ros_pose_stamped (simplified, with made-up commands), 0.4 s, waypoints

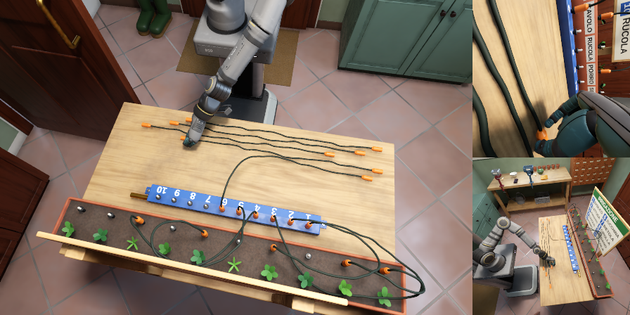R 511 -42 13, 0 -57 -82, 100 -1 0, 12, tips 10 21 105, 13 55 106, 6 37 62. Base. Camera 930 255 892, -40 -12 -91, -21 98 -4
pose: {position: {x: 0.5114, y: -0.0416, z: 0.0132}, orientation: {x: 0.677, y: 0.672, z: -0.214, w: 0.212}}
gripper: {position: 0.0118}
thumb: {thumb_x: 0.0104, thumb_y: 0.0214, thumb_z: 0.1048}
index: {index_x: 0.0131, index_y: 0.0550, index_z: 0.1058}
middle: {middle_x: 0.0056, middle_y: 0.0366, middle_z: 0.0620}
base: {forward: 0.0000, left: 0.0000, turn_left: 0.000}

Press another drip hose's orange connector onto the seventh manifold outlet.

pose: {position: {x: 0.5127, y: -0.0423, z: 0.0096}, orientation: {x: 0.677, y: 0.672, z: -0.213, w: 0.212}}
gripper: {position: 0.0088}
thumb: {thumb_x: 0.0132, thumb_y: 0.0239, thumb_z: 0.1047}
index: {index_x: 0.0130, index_y: 0.0548, index_z: 0.1058}
middle: {middle_x: 0.0056, middle_y: 0.0365, middle_z: 0.0620}
base: {forward: -0.0002, left: -0.0003, turn_left: 0.000}
